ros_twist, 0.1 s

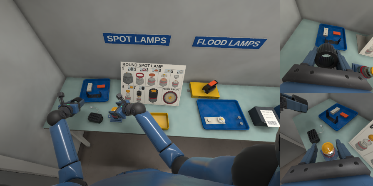R 526 93 130, 47 61 -64, 79 -61 0, 62. L 583 315 156, 76 -9 -64, -12 -99 0, 58. Base. Camera 101 -9 887, 56 -7 -82, -13 -99 0

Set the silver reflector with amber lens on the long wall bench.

right_twist: {linear: {x: 0.003, y: 0.007, z: -0.088}, angular: {x: 0.00, y: 0.00, z: 0.00}}
right_gripper: {position: 0.062}
left_twist: {linear: {x: 0.000, y: 0.000, z: 0.000}, angular: {x: 0.00, y: 0.00, z: 0.00}}
left_gripper: {position: 0.048}
cmd_vel: {linear: {x: 0.000, y: 0.000}, angular: {z: 0.00}}
